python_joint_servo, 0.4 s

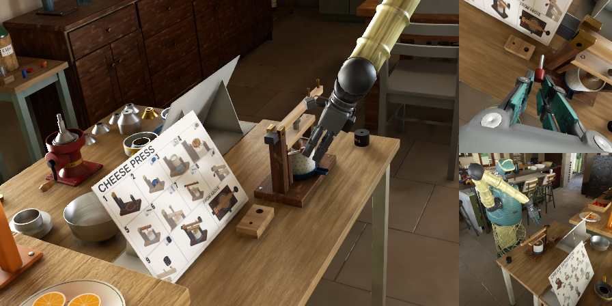R joints 145 21 46 132 89 40 84, 593 13 955, 44 15 -89, 33 -94 0, 17. Torso joints 516. Camera -75 1129 1681, 57 -67 -48, -79 -60 -11
arm.servo_j([2.534, 0.366, 0.802, 2.301, 1.547, 0.695, 1.474])
arm.gripper.move(0.017)
torso.move(0.516)

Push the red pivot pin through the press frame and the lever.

arm.servo_j([2.551, 0.371, 0.774, 2.407, 1.110, 0.835, 1.987])
arm.gripper.move(0.008)
